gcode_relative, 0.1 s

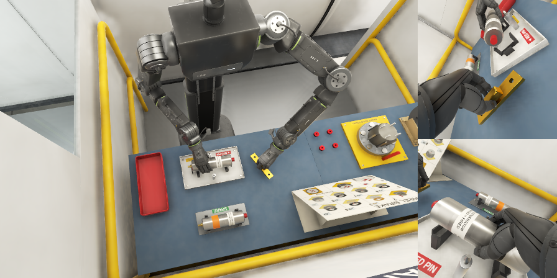R 365 -94 74, 20 31 -93, 98 -7 18, 45, tips 14 10 104, 17 69 105, 3 67 105, -11 67 102, -23 76 91. L 432 156 60, 23 -1 -97, -34 93 -9, 11, tips 13 -27 104, 20 -51 105, 6 -51 105, -8 -36 46, -19 -36 42. Base. Camera 665 -182 1197, -35 10 -93, 26 97 1

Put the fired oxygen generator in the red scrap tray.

T1 G91 G1 X-0.3 Y-11.9 Z9.2 A0.3 B0.5 C-3.0 S30.5
T2 G91 G1 X0.0 Y0.0 Z0.0 A0.0 B0.0 C0.0 S0.0
